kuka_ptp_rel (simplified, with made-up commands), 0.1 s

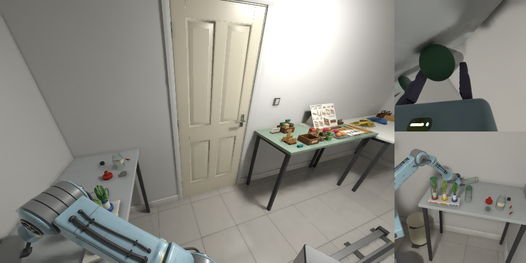R joints -19 56 -3 81 13 -20 28, 800 216 919, 84 19 -51, 2 92 39, 65. Torso joints 521. Base. Camera -11 107 1541, 49 -76 -43, -84 -54 0

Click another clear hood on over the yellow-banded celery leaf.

PTP_REL {A1 -0.08, A2 0.60, A3 -0.02, A4 -0.31, A5 0.18, A6 -0.32, A7 0.07}
